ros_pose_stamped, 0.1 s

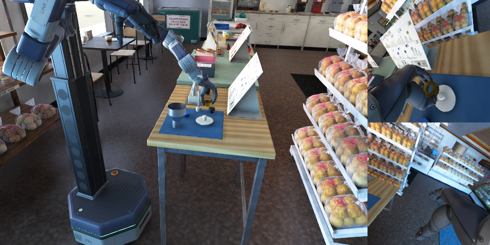R 492 -361 1322, 17 21 -96, 98 8 19, 96, tips 15 -12 123, 21 106 124, 4 106 125, -13 107 122, -28 104 102. L 583 141 940, 1 1 -100, -64 -77 -1, 36, tips 16 -20 124, 24 -71 125, 6 -71 125, -10 -42 56, -22 -42 51. Base. Camera 849 -998 1460, -28 83 -48, 94 34 2
right_pose: {position: {x: 0.4922, y: -0.3605, z: 1.3218}, orientation: {x: -0.666, y: -0.733, z: -0.137, w: 0.009}}
right_gripper: {position: 0.0960}
right_thumb: {thumb_x: 0.0149, thumb_y: -0.0121, thumb_z: 0.1231}
right_index: {index_x: 0.0211, index_y: 0.1057, index_z: 0.1242}
right_middle: {middle_x: 0.0039, middle_y: 0.1063, middle_z: 0.1253}
right_ring: {ring_x: -0.0125, ring_y: 0.1067, ring_z: 0.1216}
right_little: {little_x: -0.0281, little_y: 0.1044, little_z: 0.1022}
left_pose: {position: {x: 0.5834, y: 0.1410, z: 0.9404}, orientation: {x: -0.940, y: 0.341, z: -0.003, w: 0.004}}
left_gripper: {position: 0.0363}
left_thumb: {thumb_x: 0.0155, thumb_y: -0.0198, thumb_z: 0.1244}
left_index: {index_x: 0.0237, index_y: -0.0714, index_z: 0.1253}
left_middle: {middle_x: 0.0058, middle_y: -0.0708, middle_z: 0.1254}
left_ring: {ring_x: -0.0103, ring_y: -0.0421, ring_z: 0.0562}
left_little: {little_x: -0.0218, little_y: -0.0418, little_z: 0.0506}
base: {forward: 0.0000, left: 0.0000, turn_left: 0.000}

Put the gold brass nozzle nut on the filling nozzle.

right_pose: {position: {x: 0.4921, y: -0.3603, z: 1.3222}, orientation: {x: -0.666, y: -0.733, z: -0.136, w: 0.010}}
right_thumb: {thumb_x: 0.0149, thumb_y: -0.0120, thumb_z: 0.1231}
left_pose: {position: {x: 0.5638, y: 0.1715, z: 0.9565}, orientation: {x: -0.965, y: 0.261, z: 0.001, w: 0.001}}
left_gripper: {position: 0.0213}
left_thumb: {thumb_x: 0.0171, thumb_y: -0.0424, thumb_z: 0.1185}
left_index: {index_x: 0.0228, index_y: -0.0600, index_z: 0.1225}
left_middle: {middle_x: 0.0063, middle_y: -0.0595, middle_z: 0.1212}
left_ring: {ring_x: -0.0101, ring_y: -0.0420, ring_z: 0.0564}
left_little: {little_x: -0.0214, little_y: -0.0418, little_z: 0.0505}
base: {forward: 0.0002, left: 0.0000, turn_left: 0.000}
